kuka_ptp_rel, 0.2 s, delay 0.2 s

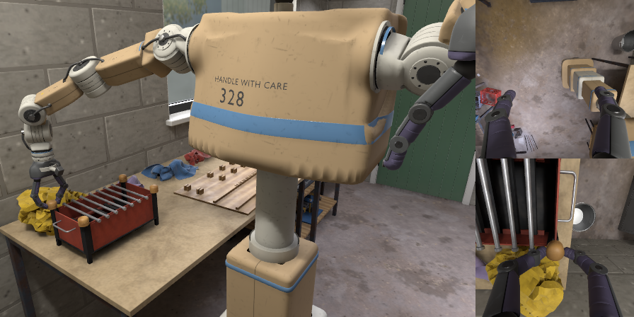R joints 29 75 -62 39 -58 16 55, 183 -711 159, 2 1 -100, 100 0 2, 22, tips 0 -19 145, 0 20 146. L joints 157 42 -135 110 -84 44 -129, 320 360 560, 0 0 -100, 0 -100 0, 126, tips 0 75 146, 0 -74 147. Torso joints 724. Base. Camera 678 335 672, -78 -52 -34, -56 83 1

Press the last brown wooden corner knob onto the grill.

R: PTP_REL {A1 1.48, A2 -2.04, A3 -1.75, A4 -3.74, A5 0.18, A6 0.88, A7 -1.56}
R: GRIP(7.4)
L: PTP_REL {A1 -0.03, A2 -0.08, A3 0.05, A4 -0.01, A5 0.02, A6 0.03, A7 0.08}
